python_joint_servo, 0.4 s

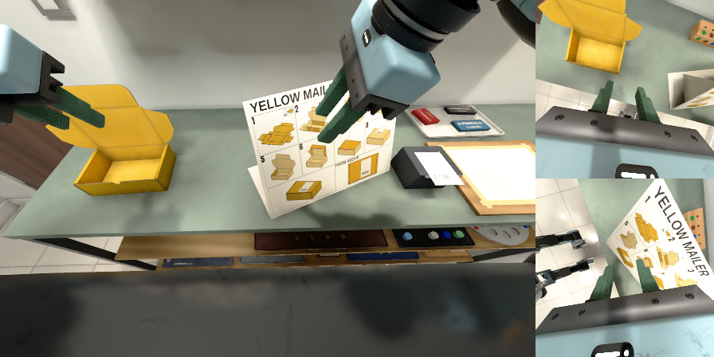R joints 132 38 -71 121 106 -92 0, 398 -92 300, 20 25 -95, 98 -7 18, 40. L joints 146 64 -84 133 97 -99 73, 408 273 303, 45 5 -89, 8 -100 -2, 40. Torso joints 413. Base. Head -1 55. Camera 182 -1 468, 57 -1 -82, -2 -100 0
right.servo_j([2.305, 0.661, -1.235, 2.112, 1.846, -1.609, 0.002])
right.gripper.move(0.040)
left.servo_j([2.550, 1.114, -1.457, 2.318, 1.687, -1.726, 1.272])
left.gripper.move(0.040)
torso.move(0.413)
base.move(0.000, 0.000, 0.000)
head.move(-0.022, 0.968)

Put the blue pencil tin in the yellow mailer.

base.move(0.006, -0.072, 0.012)
head.move(-0.022, 0.966)
